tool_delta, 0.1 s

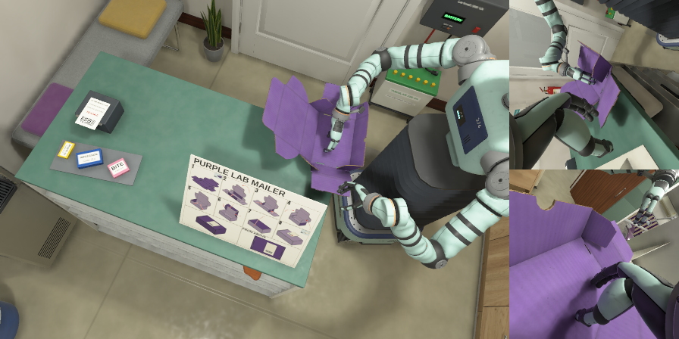R 378 1205 618, -17 99 2, -18 -1 -98, 50, tips 12 11 105, 18 71 106, 4 75 105. L 372 1088 349, -57 82 -5, -5 -10 -99, 45, tips 12 -11 105, 18 -68 106, 3 -68 105. Base. Camera 2101, 7 92 38, 100 -8 0

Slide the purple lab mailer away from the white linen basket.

R496517512501500494506t500494500i500503501m500499501 L499501502500500500500t500500500i500500500m500500500 B500500500
